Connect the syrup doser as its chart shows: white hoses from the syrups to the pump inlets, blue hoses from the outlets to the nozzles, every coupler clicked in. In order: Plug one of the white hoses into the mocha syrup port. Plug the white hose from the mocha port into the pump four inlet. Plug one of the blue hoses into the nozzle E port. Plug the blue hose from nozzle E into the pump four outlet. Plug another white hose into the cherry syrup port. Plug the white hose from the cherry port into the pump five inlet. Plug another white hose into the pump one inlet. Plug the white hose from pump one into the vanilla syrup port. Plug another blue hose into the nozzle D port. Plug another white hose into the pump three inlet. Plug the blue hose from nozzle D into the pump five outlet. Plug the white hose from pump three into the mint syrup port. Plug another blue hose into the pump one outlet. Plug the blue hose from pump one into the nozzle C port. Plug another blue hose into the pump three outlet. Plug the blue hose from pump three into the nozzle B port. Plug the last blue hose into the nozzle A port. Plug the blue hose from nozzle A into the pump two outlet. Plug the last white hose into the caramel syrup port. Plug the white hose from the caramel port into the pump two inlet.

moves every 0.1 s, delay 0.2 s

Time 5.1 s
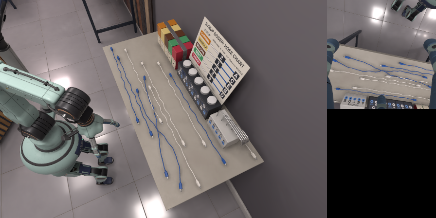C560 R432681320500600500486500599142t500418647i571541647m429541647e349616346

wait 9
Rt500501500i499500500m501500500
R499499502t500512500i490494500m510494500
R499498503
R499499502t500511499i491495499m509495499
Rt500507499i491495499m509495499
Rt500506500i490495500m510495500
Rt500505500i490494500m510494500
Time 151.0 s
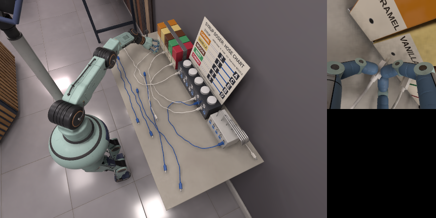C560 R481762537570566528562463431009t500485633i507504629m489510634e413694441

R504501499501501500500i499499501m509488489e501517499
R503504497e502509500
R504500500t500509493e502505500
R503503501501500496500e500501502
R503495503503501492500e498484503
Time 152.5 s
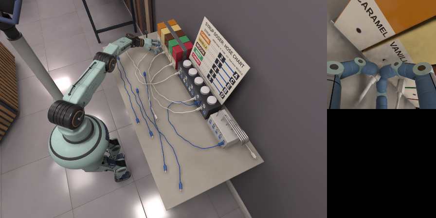C560 R485761539583547529550460423009t500484633i505502629m487508633e410703441

Ri498498500m516489487
hold
R504499499i500499501m515490488
R500499497
R495500495t500511493i501499502m514490489
R490500495i500499501m513490489
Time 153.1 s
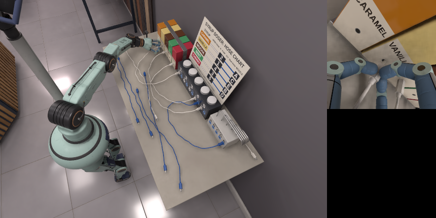C560 R485760539583547529549460423008t500485632i505502628m487508633e410703441

R488500495t500509494i502500503m510490491
R493500497t500507495i502501502m509491492
hold
hold
hold
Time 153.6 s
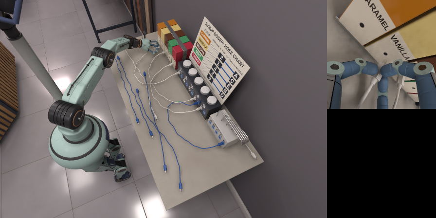C560 R481760536584546530549460423010t500485633i508503631m488510633e409694442

R500500500497498504500
R501500501494497508500i499500499
R502499501493496509500
R502500501494496509500
R501499501496498506500i498499499
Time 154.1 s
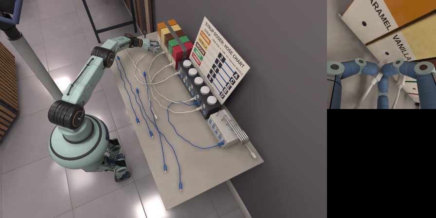C560 R481761536580552529553460425010t500485632i509504631m488510633e410693441

Rt500507496i498500499m508491493
R500500500
hold
hold
hold
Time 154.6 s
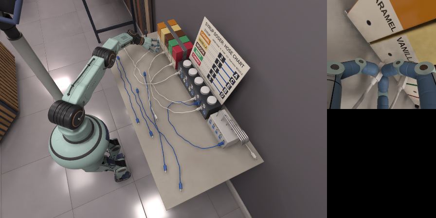C560 R482761537575560528559460430010t500485632i508504631m489510633e412693441

R504499503500500502500t500508495i496498498m509490492
R506499505499500504500i495497497m510490491
R504499503
R501500501500499501500
hold
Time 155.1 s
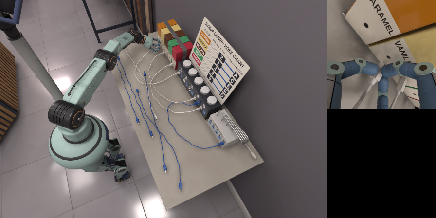C560 R483761538572563527560461430009t500485633i508504630m488510633e412698441

hold
R501499501499501501500
R501499501499501502500
R502502500
R504502499
